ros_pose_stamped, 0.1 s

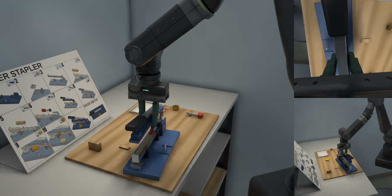R 406 317 963, 0 0 -100, 60 80 0, 27. Base. Camera -324 558 1349, 88 -28 -38, -31 -95 -1
pose: {position: {x: 0.4058, y: 0.3175, z: 0.9633}, orientation: {x: 0.317, y: 0.948, z: -0.001, w: 0.002}}
gripper: {position: 0.0270}
base: {forward: 0.0000, left: 0.0000, turn_left: 0.000}

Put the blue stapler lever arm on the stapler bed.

pose: {position: {x: 0.4062, y: 0.3175, z: 0.9615}, orientation: {x: 0.317, y: 0.948, z: 0.000, w: 0.000}}
gripper: {position: 0.0170}
base: {forward: 0.0000, left: 0.0001, turn_left: 0.000}
